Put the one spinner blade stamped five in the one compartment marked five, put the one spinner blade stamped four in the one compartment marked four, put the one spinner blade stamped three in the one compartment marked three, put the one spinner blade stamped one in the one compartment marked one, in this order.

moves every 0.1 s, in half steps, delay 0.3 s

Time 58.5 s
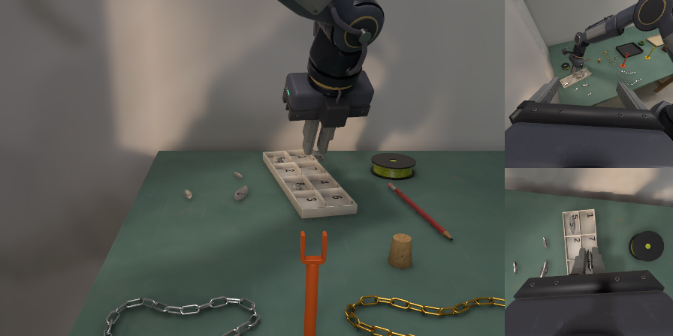C520 R524563452492588546598500519011e475472384 L440482452582548469459511409110e318430458

R498508499
hold
hold
hold
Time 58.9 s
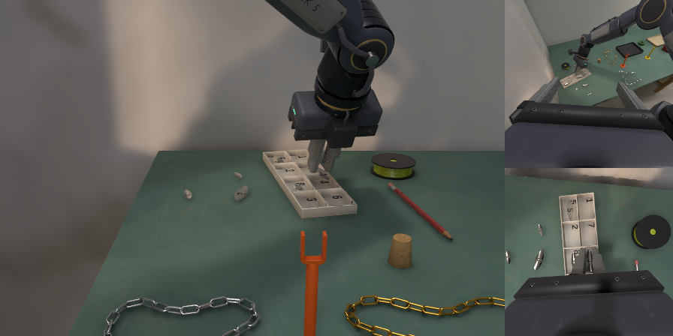C520 R525568447491588547598500519011e477473380 L440482452582548469459511409110e318430458

R498504499
R500508500
R501512498
R499512497
R498512499
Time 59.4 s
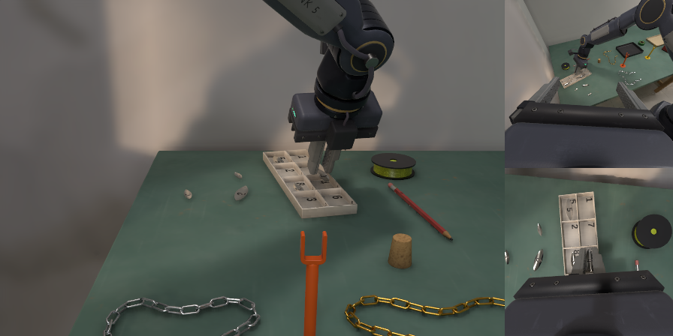C520 R525568447491588547598500519011e477473380 L440482452582548469459511409110e318430458

R498508499
R498504499
hold
hold
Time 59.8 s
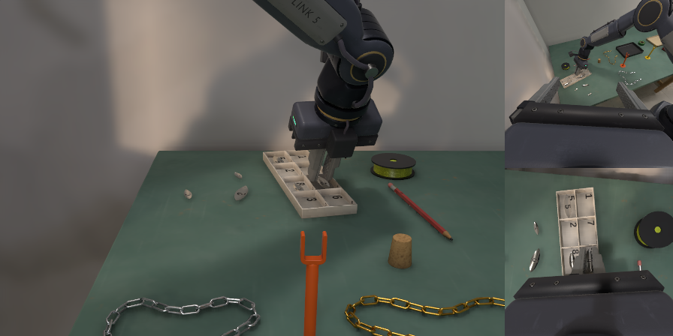C520 R525571447491588547598500519011e478475381 L440482452582548469459511409110e318430458

hold
R498498499500500500503
hold
hold
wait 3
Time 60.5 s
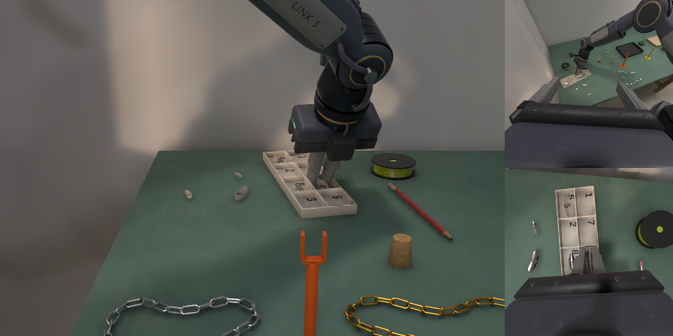C520 R525572447491588547598500519011e478476381 L440482452582548469459511409110e318430458

hold
R499498497500500500495
hold
hold
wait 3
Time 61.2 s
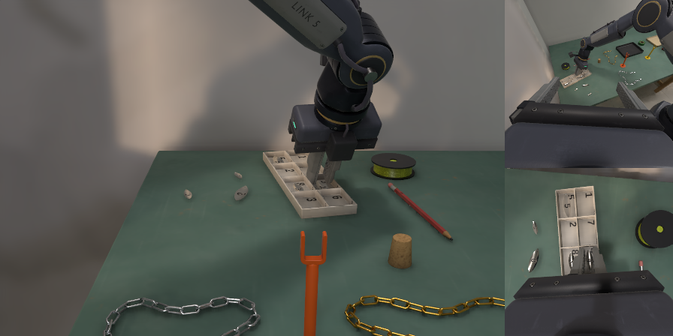C520 R525572447491588547598500519014e478476381 L440482452582548469459511409110e318430458

hold
hold
R498488499
R496476499
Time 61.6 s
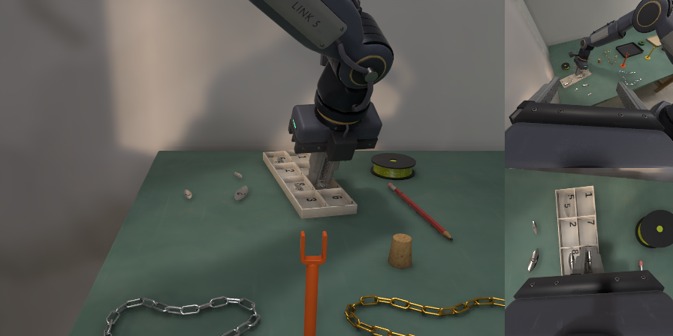C520 R525572447491588547598500519008e478476381 L440482452582548469459511409110e318430458

R486462497496500499500
R473460492488500498500
R458472491482500496500
R455496490481500495500
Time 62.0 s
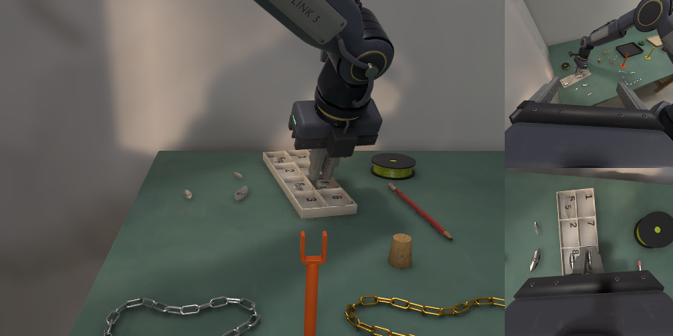C520 R525570447491588547598500519008e478474380 L440482452582548469459511409110e318430458

R467514492486500497500
R485520495
R493518495497500501500
R497510497
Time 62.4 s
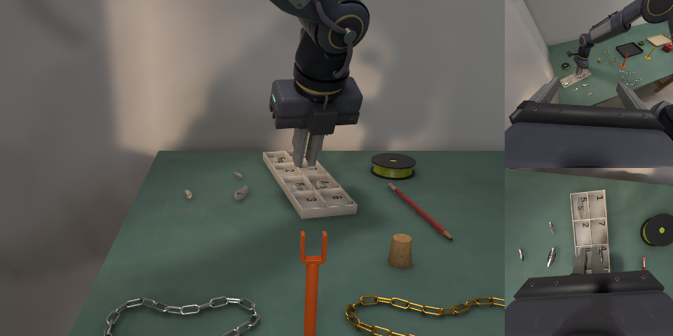C520 R518565445493592538598500519008e472465384 L440482452582548469459511409110e318430458

R498502499
hold
hold
R500506500
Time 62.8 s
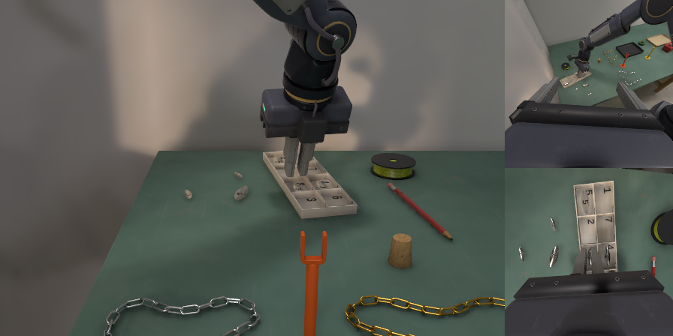C520 R516568444493593535598500519008e471466385 L440482452582548469459511409110e318430458

R500512500
R498514499
R498512499500500500505
hold
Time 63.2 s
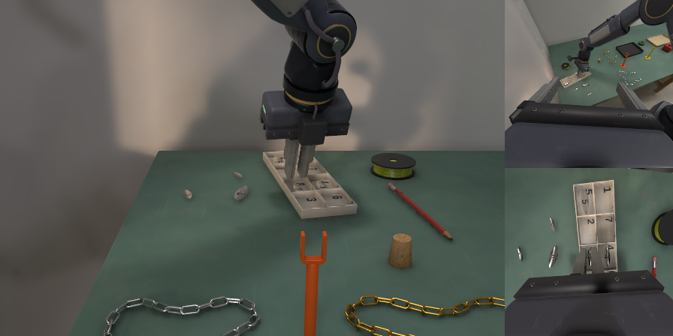C520 R516570445493593535598500519008e471466385 L440482452582548469459511409110e318430458

hold
hold
hold
hold
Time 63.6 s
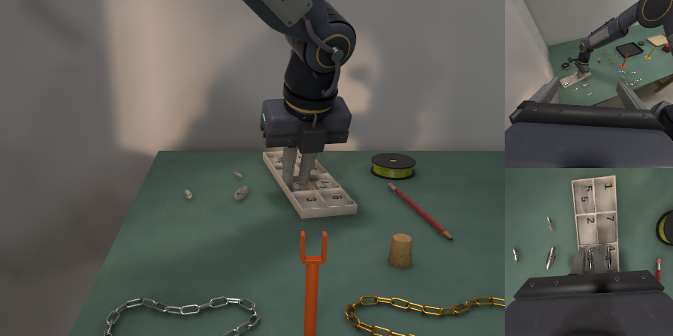C520 R516572445493593535598500519013e472468386 L440482452582548469459511409110e318430458

R499502497
R499504497
R499506497
R499504497
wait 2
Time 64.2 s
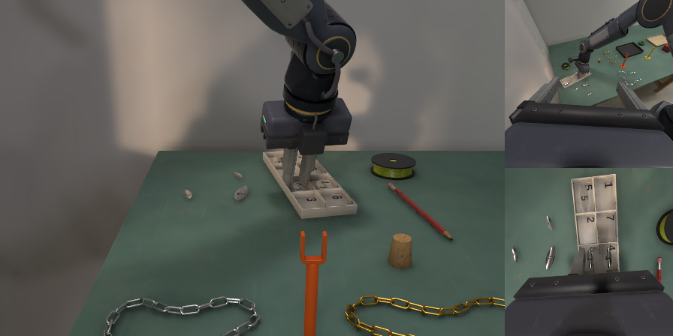C520 R516573444493593535598500519013e472468386 L440482452582548469459511409110e318430458

R498502499500500500495
hold
hold
hold
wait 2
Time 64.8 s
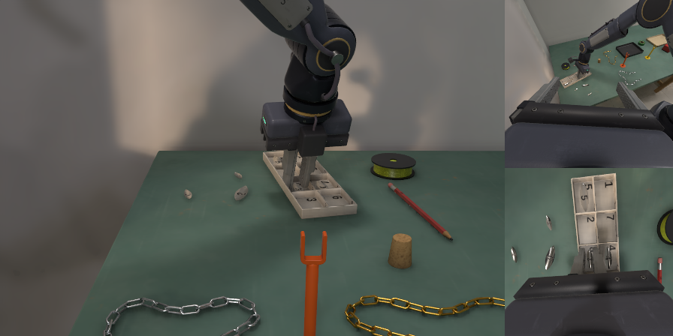C520 R516573444493593535598500519011e472468386 L440482452582548469459511409110e318430458

R498492499
R499482497
R500462494
R500450483
R505458462
R509480439
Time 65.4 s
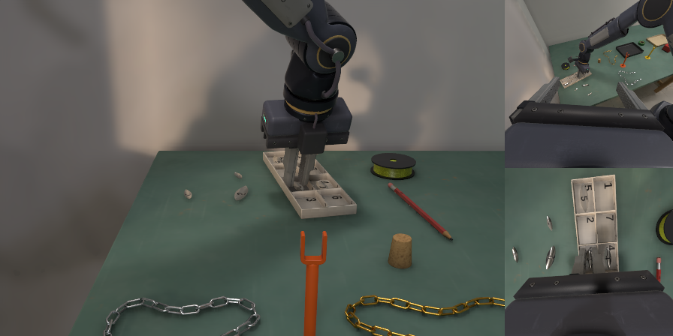C520 R516572444493593535598500519010e472468386 L440482452582548469459511409110e318430458

R510500436
R508514450
R504520472
R502520490
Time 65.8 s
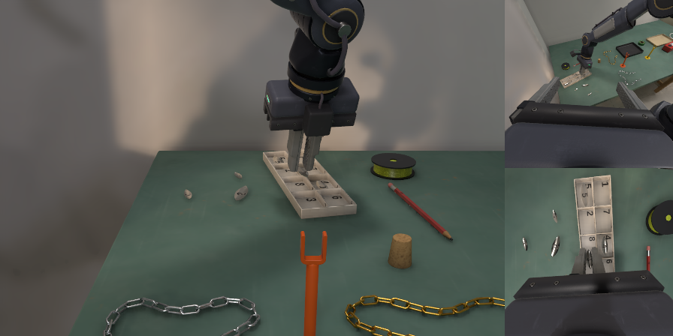C520 R517564437493593535598500519010e471462380 L440482452582548469459511409110e318430458

R498516499
R498508499
hold
hold
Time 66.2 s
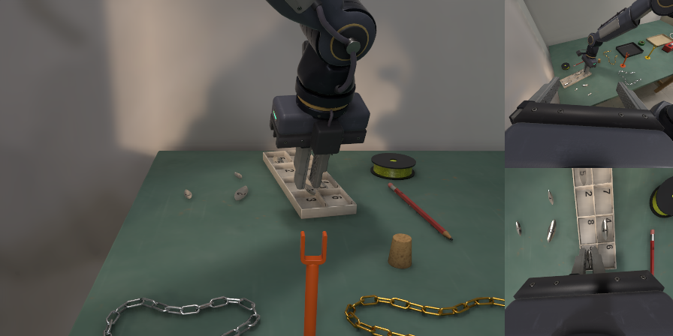C520 R519568430493593535598500519010e472463377 L440482452582548469459511409110e318430458

hold
R498502499
R498508499
R498512499
R498514499
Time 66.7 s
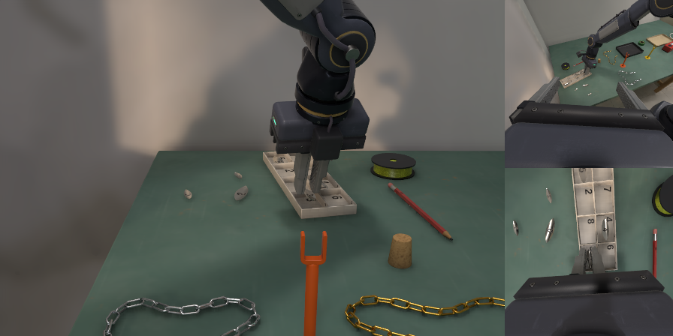C520 R519569430493593535598500519010e473463377 L440482452582548469459511409110e318430458

R498512499
R498508499
R501502498
hold
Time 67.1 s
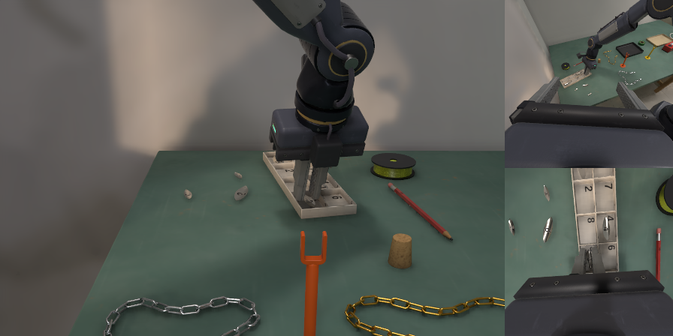C520 R518572430493593535598500519010e474465377 L440482452582548469459511409110e318430458

hold
hold
R498498499501500498503
hold
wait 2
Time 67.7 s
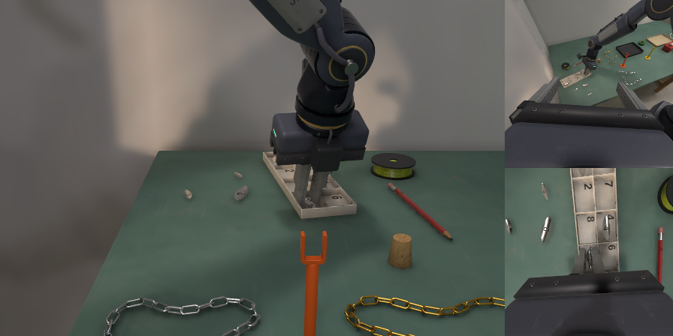C520 R519573430493593535598500519010e474466377 L440482452582548469459511409110e318430458

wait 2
R498490499
R497476501500500500510
R494458504
R487448512500498500500
